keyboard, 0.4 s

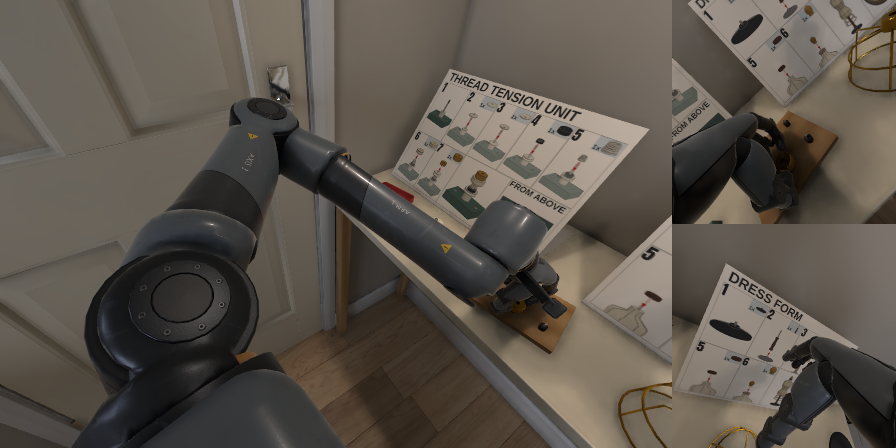R 513 244 155, 0 100 0, 98 0 22, 96, tips 17 -13 122, 29 106 123, 6 107 125, -18 107 121. L 314 451 286, 0 100 -2, -92 -1 -40, 16, tips 18 -24 108, 26 -69 109, 6 -44 75, -13 -40 67. Camera 471, 0 67 74, 100 0 0

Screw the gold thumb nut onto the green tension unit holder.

L> f1 x7 thumb 0 -5 -1 index 0 5 0
